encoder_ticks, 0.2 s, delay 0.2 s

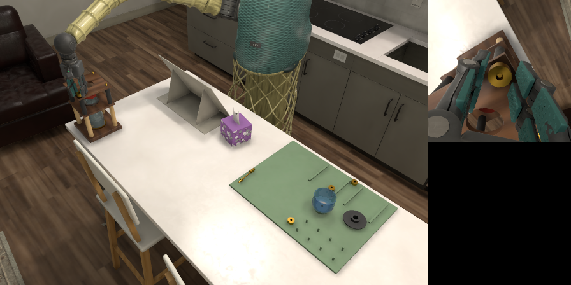R joints 121 40 32 56 131 76 160, 908 -582 291, 0 0 -100, 31 -95 0, 35. Torso joints 762. Base. Camera 1917 542 1250, -67 -30 -67, -42 91 1
3425,2505,2411,2687,3538,2913,3873,35,762,0,0,2048

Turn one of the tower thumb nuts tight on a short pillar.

3409,2519,2457,2683,3501,2930,3574,35,762,0,0,2048
